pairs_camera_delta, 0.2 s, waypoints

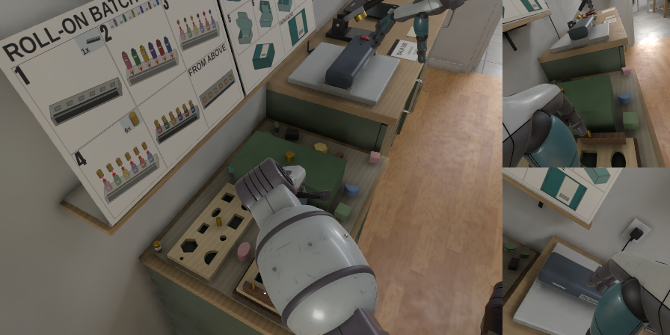R 437 -349 1047, -1 69 72, -78 -46 43, 119, tips 21 -14 152, 30 130 154, 6 130 155. L 118 99 837, 28 67 68, -10 73 -68, 36, tips 21 -19 153, 21 -96 155, 9 -55 92. Camera 783, -2 -71 -70

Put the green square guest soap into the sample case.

R: position x=+0 y=+0 z=+0 thumb thumb_x=+0 thumb_y=+0 thumb_z=+0 index index_x=+0 index_y=+0 index_z=+0 middle middle_x=+0 middle_y=+0 middle_z=+0 | L: position x=+50 y=-28 z=+13 rotation rx=+0.8 ry=+2.6 rz=+8.3 thumb thumb_x=+0 thumb_y=+0 thumb_z=+0 index index_x=+0 index_y=+0 index_z=+0 middle middle_x=+0 middle_y=+0 middle_z=-1
